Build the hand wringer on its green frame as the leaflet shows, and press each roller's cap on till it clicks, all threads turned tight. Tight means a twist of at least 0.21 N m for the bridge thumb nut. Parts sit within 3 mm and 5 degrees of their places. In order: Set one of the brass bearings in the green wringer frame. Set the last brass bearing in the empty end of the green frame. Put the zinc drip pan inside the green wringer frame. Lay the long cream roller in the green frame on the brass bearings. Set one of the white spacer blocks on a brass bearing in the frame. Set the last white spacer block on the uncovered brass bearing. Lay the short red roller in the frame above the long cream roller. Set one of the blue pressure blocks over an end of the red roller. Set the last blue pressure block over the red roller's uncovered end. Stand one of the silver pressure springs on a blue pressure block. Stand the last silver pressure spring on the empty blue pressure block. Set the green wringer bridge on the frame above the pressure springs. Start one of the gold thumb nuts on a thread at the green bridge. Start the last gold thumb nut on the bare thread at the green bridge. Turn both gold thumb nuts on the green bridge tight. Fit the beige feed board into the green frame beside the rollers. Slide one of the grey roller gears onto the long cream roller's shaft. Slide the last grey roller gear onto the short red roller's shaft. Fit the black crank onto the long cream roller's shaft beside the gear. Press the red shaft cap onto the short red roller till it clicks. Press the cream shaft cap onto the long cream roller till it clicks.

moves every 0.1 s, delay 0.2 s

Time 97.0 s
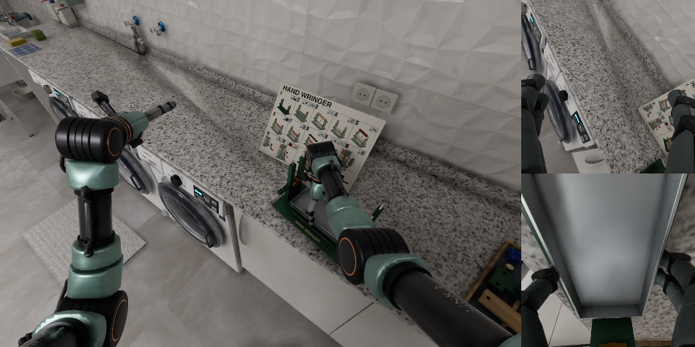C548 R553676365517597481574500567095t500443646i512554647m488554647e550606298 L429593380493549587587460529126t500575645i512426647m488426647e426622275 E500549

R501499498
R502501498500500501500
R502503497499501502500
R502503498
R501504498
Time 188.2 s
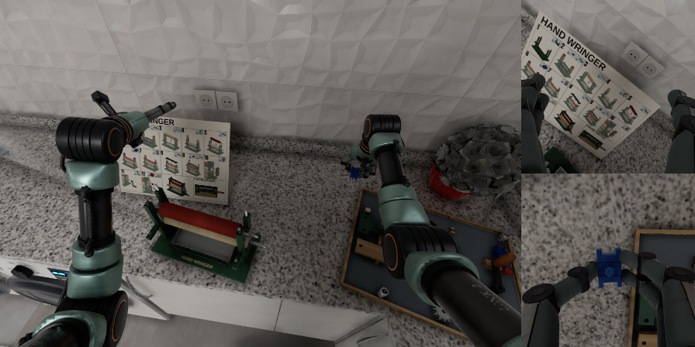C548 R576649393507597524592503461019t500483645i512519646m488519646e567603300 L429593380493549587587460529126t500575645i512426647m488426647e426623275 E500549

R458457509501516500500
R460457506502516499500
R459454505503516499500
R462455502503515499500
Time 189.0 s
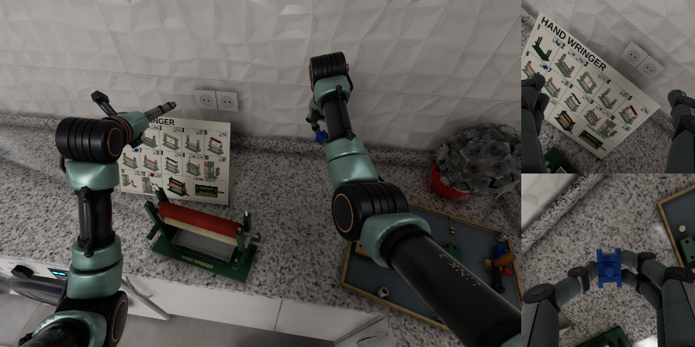C548 R546617399519595523568504427019t500483645i512519646m488519646e545586310 L429593380493549587587460529126t500575645i512426647m488426647e427623275 E500549

hold
hold
hold
hold
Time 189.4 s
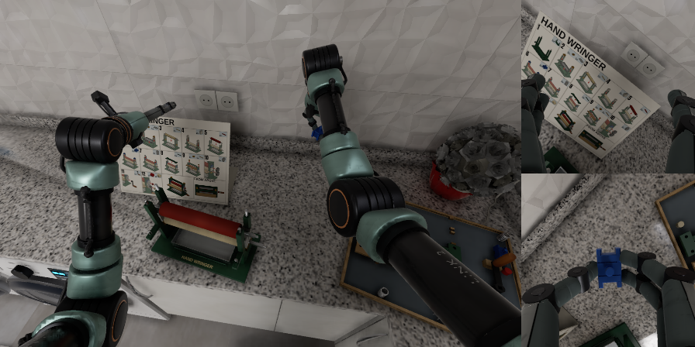C548 R545616399520595523567504426019t500483645i512519646m488519646e544585310 L429593380493549587587460529126t500575645i512426647m488426647e426623275 E500549

hold
B497504508
B490511521
B482519536
B475526549
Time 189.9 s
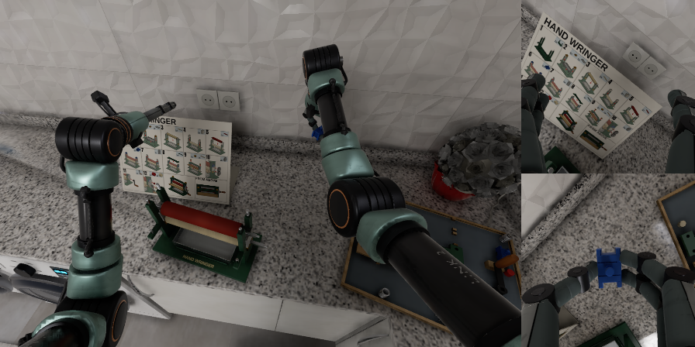C549 R544616399520595523567504426019t500483645i512519646m488519646e542585309 L428593379493549587587461530126t500575645i512426647m488426647e424622273 E500549

B469532561
B465537570
B462538574
B462538574
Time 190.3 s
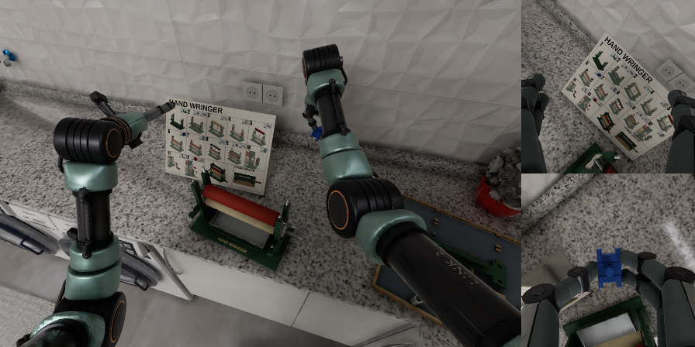C548 R545616398520595523567504426019t500483645i512519646m488519646e543586309 L429593379493549587587460529126t500575645i512426647m488426647e426623274 E500549

B464536572
B467533567
B471528558
B477523546
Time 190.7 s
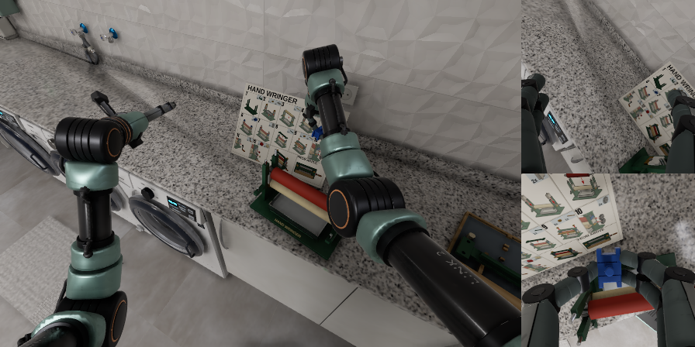C548 R545615399521595523567503426019t500483645i512519646m488519646e548585311 L429593380494549587587460529126t500575645i512426647m488426647e430623278 E500549

B484517534
B492509518
hold
hold
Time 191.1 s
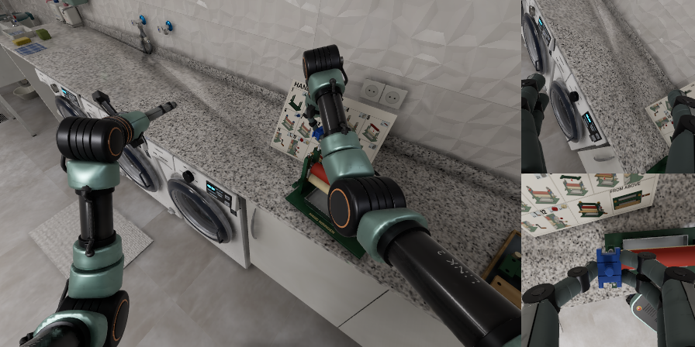C548 R546615400521595523567504426019t500483645i512519646m488519646e546585312 L430593380494549587587460529126t500575645i512426647m488426647e429623276 E500549

hold
hold
hold
R496496496501500500500
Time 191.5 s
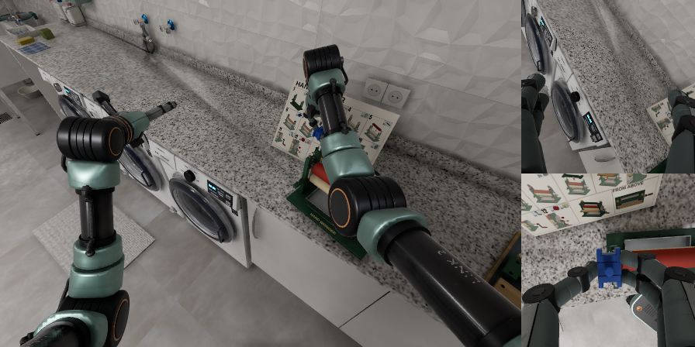C548 R545616399520595523567504426019t500483645i512519646m488519646e543585309 L429593379493549587587460529126t500575645i512426647m488426647e425622274 E500549

hold
hold
hold
hold
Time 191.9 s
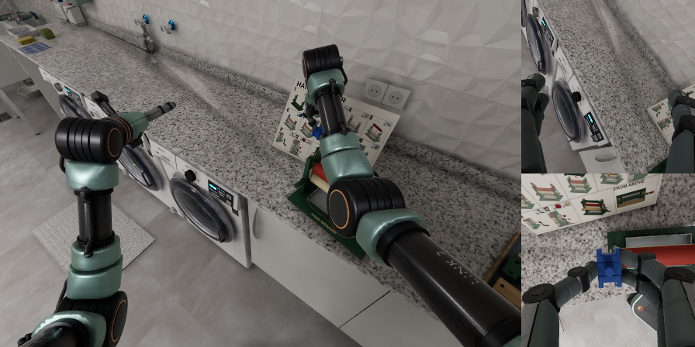C548 R545615399520595524567504426019t500483645i512519646m488519646e544585311 L429593380493549587587460529126t500575645i512426647m488426647e427623275 E500549

R501506495499500500500
R500513492497500500500
R499524491496499500500
R500529492496499500500
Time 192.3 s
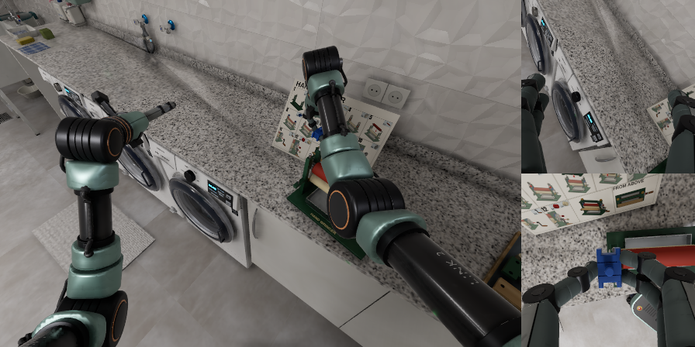C548 R545619398520596522567503426019t500483645i512519646m488519646e544587309 L429593380493549587587460529126t500575645i512426647m488426647e426623275 E500549

R501528494
R502519498
R501510499
hold
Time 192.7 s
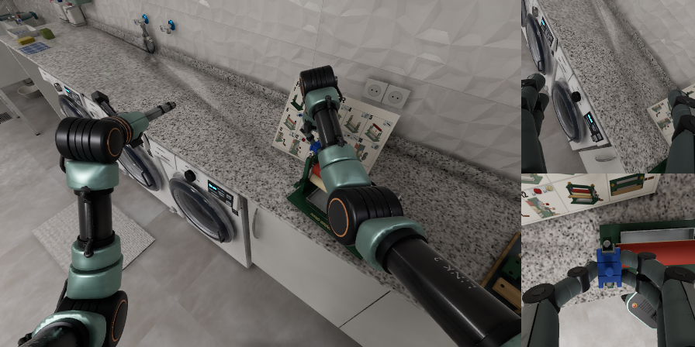C548 R545629396520596518568500426019t500483645i512519646m488519646e544590308 L429593380493549587587460529126t500575645i512426647m488426647e426623275 E500549

hold
hold
R500499498
R500502498
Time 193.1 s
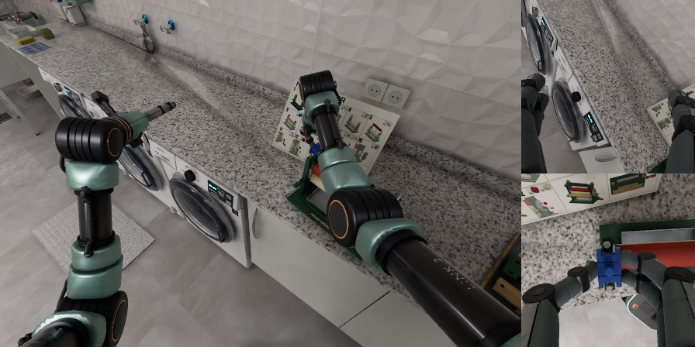C548 R545630396520596518568500426019t500483645i512519646m488519646e544590308 L429593380493549587587460529126t500575645i512426647m488426647e426623275 E500549

R499504498501500499500
R499504498
R499504498
R501504498
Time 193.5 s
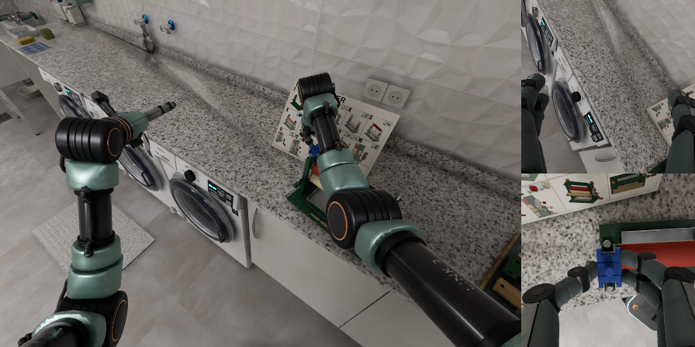C548 R544632396521596519568500426019t500483645i512519646m488519646e543591307 L429593380493549587587460529126t500575645i512426647m488426647e426623275 E500549

R501505498
hold
hold
hold
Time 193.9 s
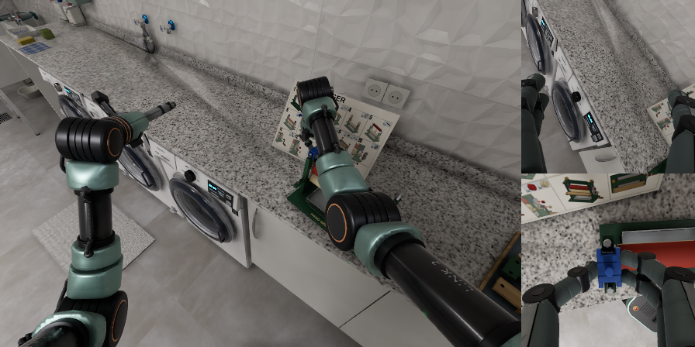C548 R544634396521596519568500426019t500483645i512519646m488519646e543591307 L429593380493549587587460529126t500575645i512426647m488426647e426623275 E500549

hold
hold
R500503499
R500508499
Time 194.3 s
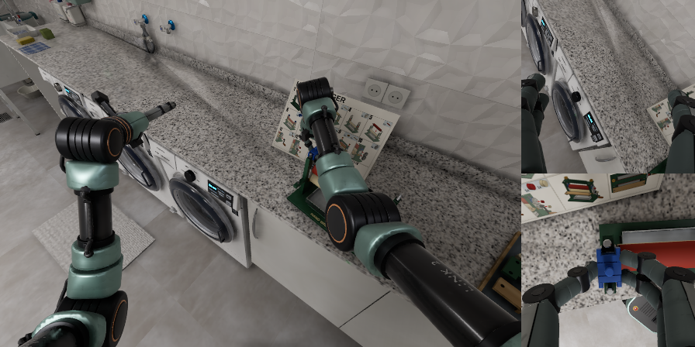C548 R544634396521596519568500426019t500483645i512519646m488519646e543592307 L429593380493549587587460529126t500575645i512426647m488426647e426623275 E500549

R501513498
R501514498
R501512498
R500507498
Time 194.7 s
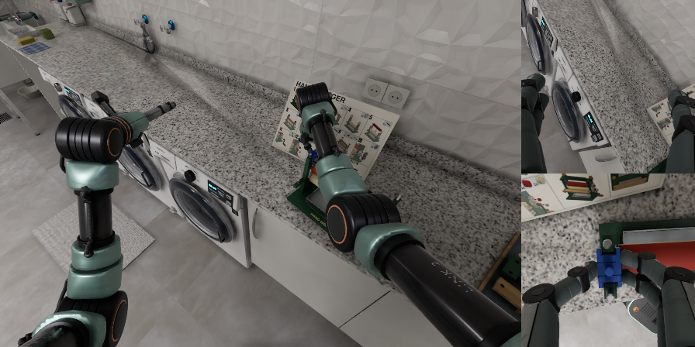C548 R544640396521596519568500426019t500483645i512519646m488519646e544592306 L429593380493549587587460529126t500575645i512426647m488426647e426623275 E500549

R500503498
hold
hold
hold
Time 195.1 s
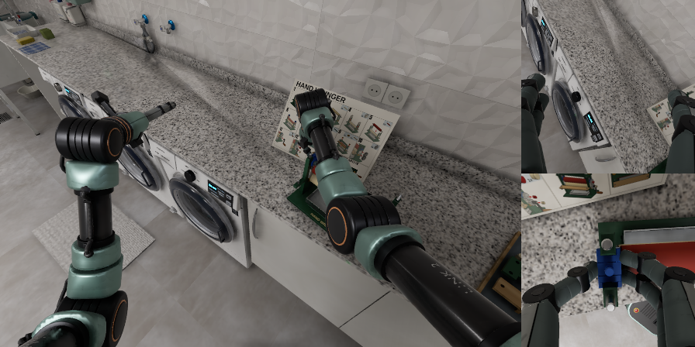C548 R544641396521596519568500426019t500483645i512519646m488519646e544593306 L429593380493549587587460529126t500575645i512426647m488426647e426623275 E500549

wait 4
Rt500510496i500491497m500491497
Rt500501500i500499500m500499500
Rt500499500i500502500m500502500
Rt500498500i500503500m500503500
Rt500497500i500504500m500504500
Rt500497500
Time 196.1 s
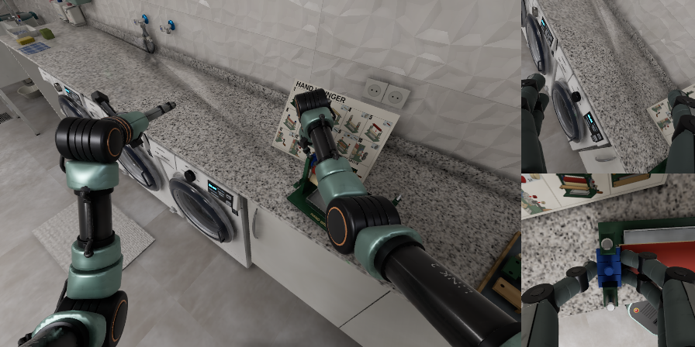C548 R544641396521596519568500426024t500480645i512522646m488522647e544593306 L429593380493549587587460529126t500575645i512426647m488426647e426623275 E500549

Rt500496500
hold
Rt500497500
hold
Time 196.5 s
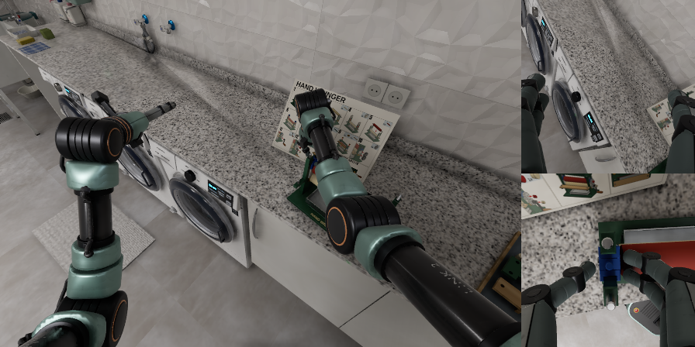C548 R544641396521596519568500426031t500476645i512524646m488524647e544593306 L429593380493549587587460529126t500575645i512426647m488426647e426623275 E500549

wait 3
R501489498t500498500i500501500m500501500
R501478498
R503464497500499500500
R509456495499498500500i500501500m500501500
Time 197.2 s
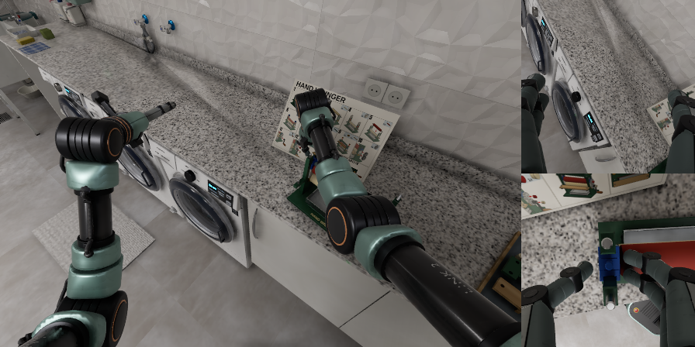C548 R544639396521596519568500426033t500474645i512524646m488524647e544592306 L429593380493549587587460529126t500575645i512426647m488426647e426623275 E500549

R527466490498497501500
R546484486496495502500
R557505483495494503500
R558516484496494502500
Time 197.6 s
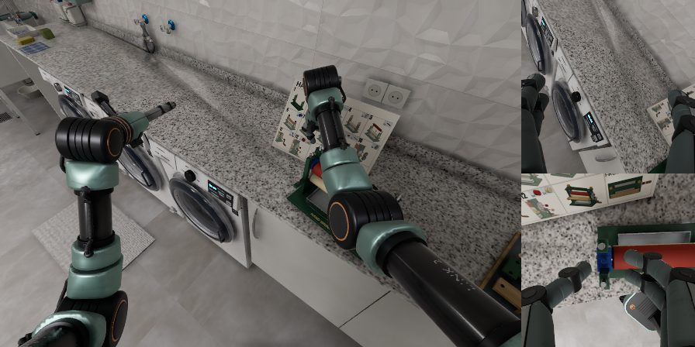C548 R554625393519597517571499429035t500473645i512525646m488525647e550593307 L429593380493549587587460529126t500575645i512426647m488426647e427623275 E500549

R558522483497494501500
R554521483498493501500
R553521481499493501500
R554520480500493501500
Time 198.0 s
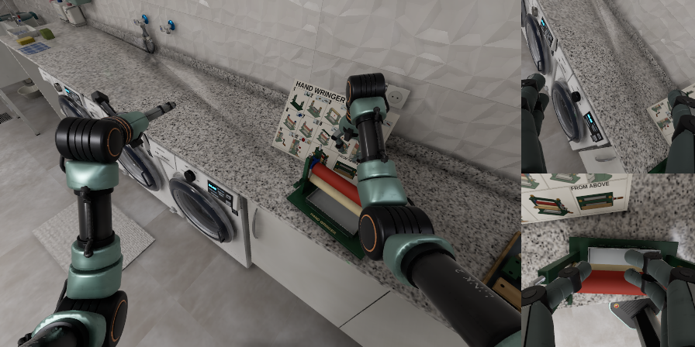C548 R574632387515598515576498435035t500473645i512525646m488525647e565601302 L429593380493549587587460529126t500575645i512426647m488426647e426623275 E500549

R554520479500493500500
R554520478500493500500
R553520478501493500500
R553519477502493500500
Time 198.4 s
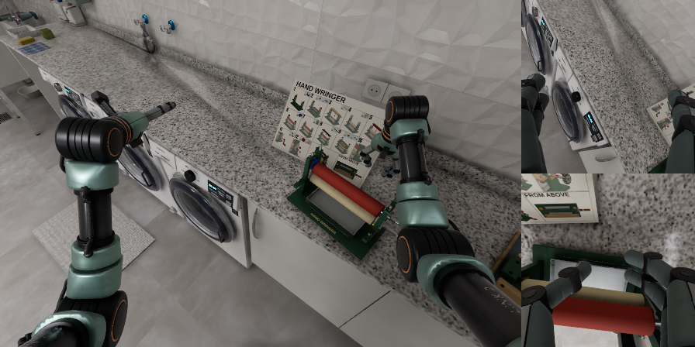C548 R597640380513598515583498444035t500473645i512525647m488525647e583607293 L429593380493549587587460529126t500575645i512426647m488426647e426623275 E500549

R553518475502493500500
R552517474502493500500
R553517473502492500500
R551517474503492500500
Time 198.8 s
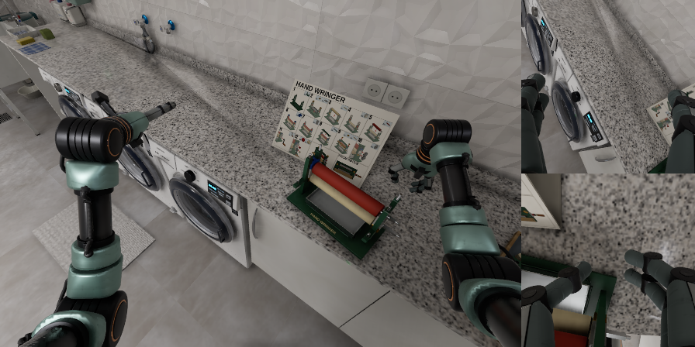C548 R622650369511598519589499454035t500473645i512526647m488525647e600608281 L429593380493549587587460529126t500575645i512426647m488426647e426623275 E500549

R552517472504492500500
R551516471504493499500
R550514470504493499500
R545512471505494498500
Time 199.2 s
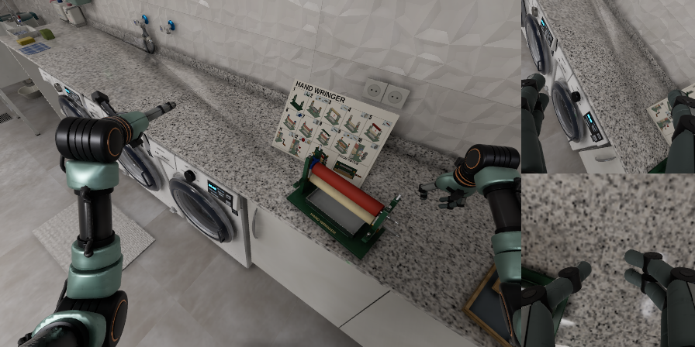C548 R640656360508597524593501463035t500473645i512526647m488525647e614604267 L429593380493549587587460529126t500575645i512426647m488426647e426622275 E500549

R535509477504495498500
R522505485502497499500
R510502492501498500500
hold
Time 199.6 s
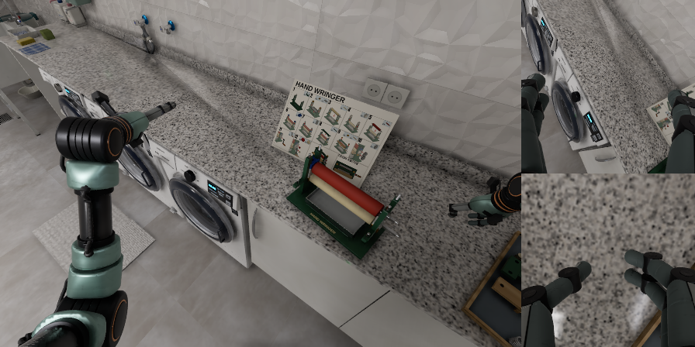C548 R658662350508595530596501471035t500473645i512526647m488525647e622599259 L429593380493549587587460529126t500575645i512426647m488426647e425623276 E500549

R499499499
hold
hold
hold
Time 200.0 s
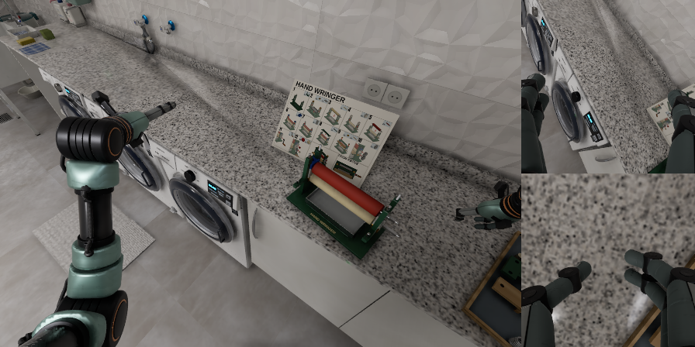C548 R660662349508595531596501472035t500473645i512526647m488525647e622598258 L429593380493549587587460529126t500575645i512426647m488426647e426622275 E500549

hold
R498499499
R497499499
hold
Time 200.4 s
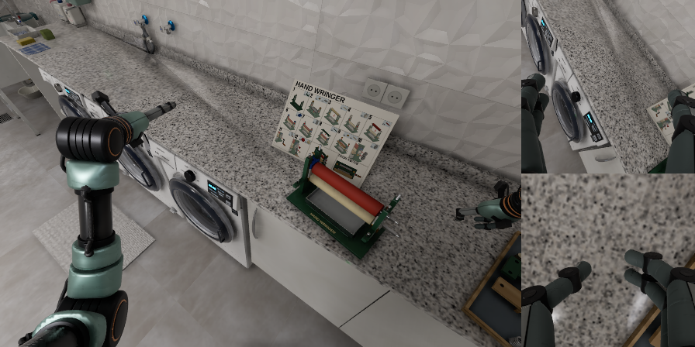C548 R659662349508595530596501472035t500473645i512526647m488525647e622598259 L429593380493549587587460529126t500575645i512426647m488426647e426623275 E500549

hold
R499498499
hold
B501499497
B506494488
B512486475
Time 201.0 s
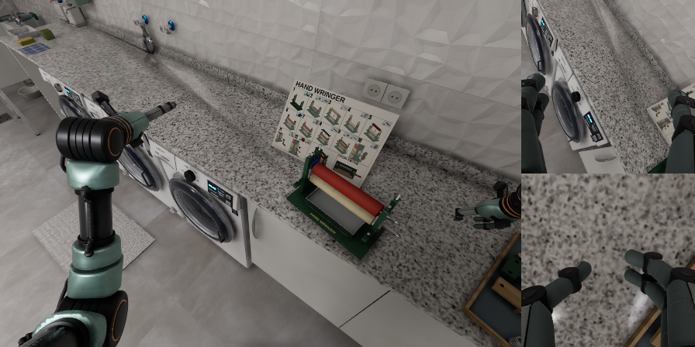C548 R659662349508595530596501472035t500473645i512526647m488525647e622598259 L429593380493549587587460529126t500575645i512426647m488426647e426623275 E500549

B518478462
B524471449
B529465438
B532461431
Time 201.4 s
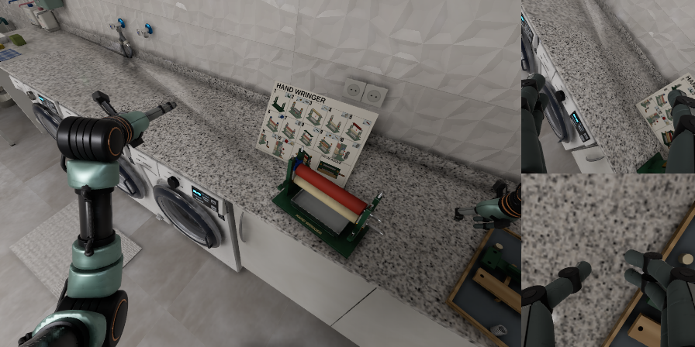C548 R660661350508595531596501472035t500473645i512526647m488525647e624599260 L429593381493549587587460529126t500575645i512426647m488426647e428622276 E500549

B533457425
B534456422
B535454420
B534457425
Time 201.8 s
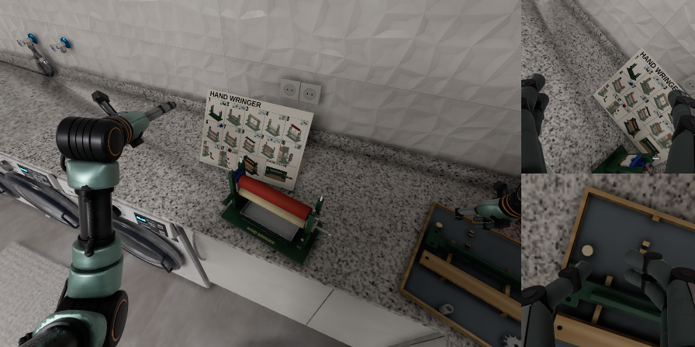C548 R659662349508595530596501472035t500473645i512526647m488525647e620598259 L429593380493549587587460529126t500575645i512426647m488426647e423623271 E500549

B533458427
B529463434
B525468442
B521475454
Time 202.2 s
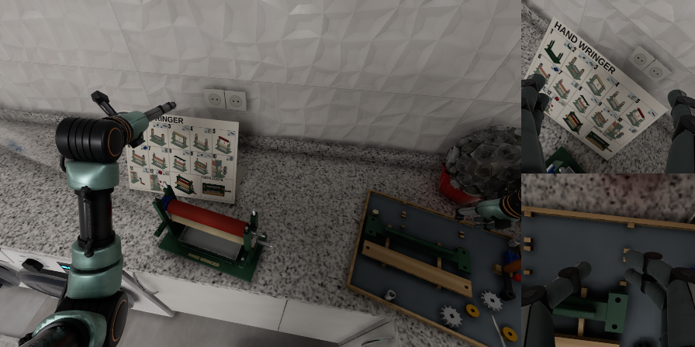C548 R659663348508595530596501472035t500473645i512526647m488525647e622598257 L429593379493549587587460530126t500575645i512426647m488426647e425622274 E500549

B516482466
B509490480
hold
hold
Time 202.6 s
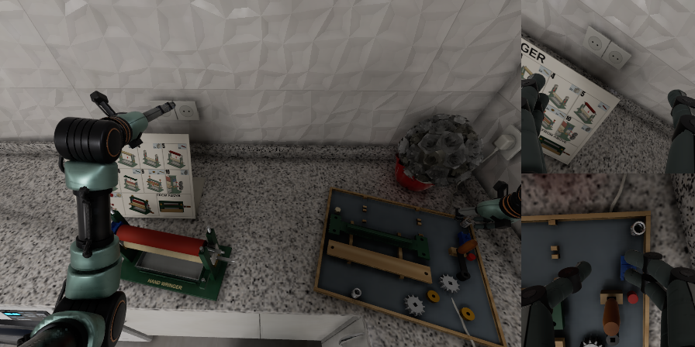C548 R658663348507595530596502472035t500473645i512526647m488525647e621598257 L428593379493549587587461530126t500575645i512426647m488426647e423622274 E500549

hold
hold
hold
hold
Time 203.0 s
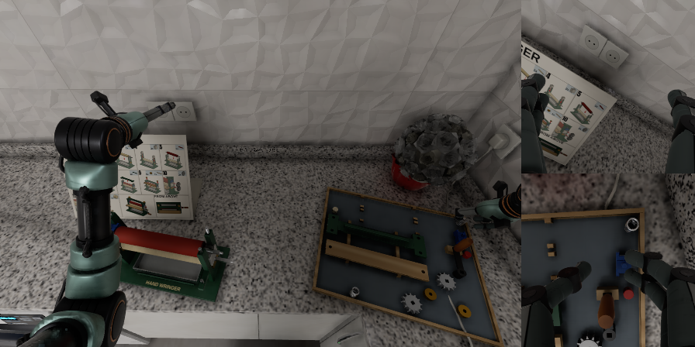C548 R659662349508595531596501472035t500473645i512526647m488525647e623598259 L429593380493549587587460529126t500575645i512426647m488426647e426623276 E500549

hold
hold
hold
hold
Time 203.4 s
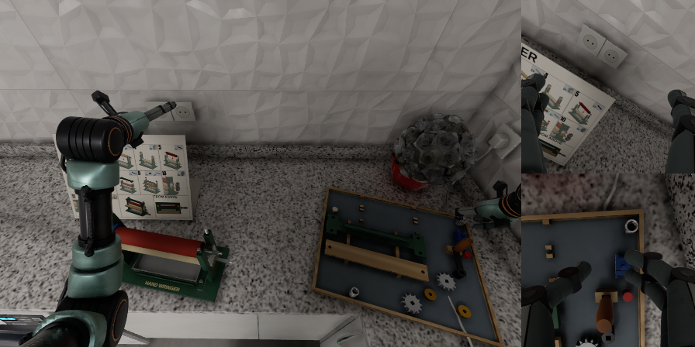C548 R659662349508595530596501472035t500473645i512526647m488525647e622598258 L429593380493549587587460529126t500575645i512426647m488426647e426622275 E500549

R502502491499501500500
R506507483498502500500
R508510479497503500500
R507509480497503500500
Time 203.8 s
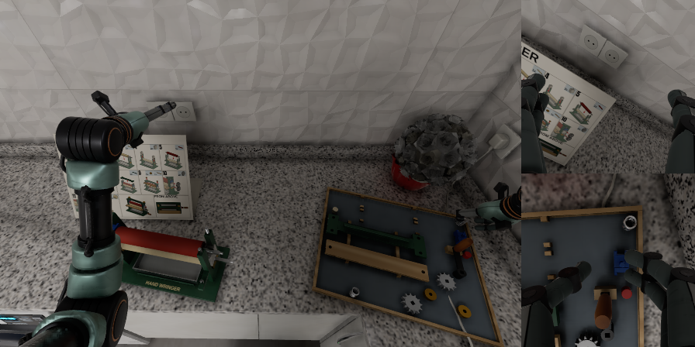C548 R660664346508595529595501470035t500473645i512526647m488525647e623598256 L429593380493549587587460529126t500575645i512426647m488426647e426623275 E500549

R504504487
hold
hold
hold
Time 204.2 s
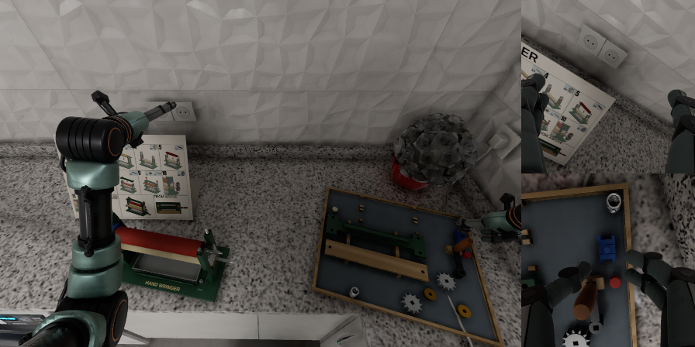C548 R662666341509596526595500468035t500473645i512526647m488525647e624597254 L429593380493549587587460529126t500575645i512426647m488426647e426623275 E500549

R499508502
R499518505
R499524507
R499524508
